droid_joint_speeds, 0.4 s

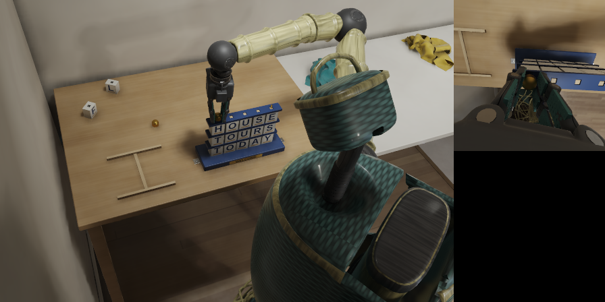R joints 121 59 77 130 -69 -91 115, 530 -211 218, 1 0 -100, -71 -71 -1, 24. Torso joints 584. Base. Camera -58 623 1178, 36 -56 -75, -80 -60 6

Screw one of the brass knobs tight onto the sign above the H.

[0.11, -0.02, -0.13, 0.00, 0.02, 0.05, 1.54, 0.88, -0.001, 0.000, 0.000, 0.000]
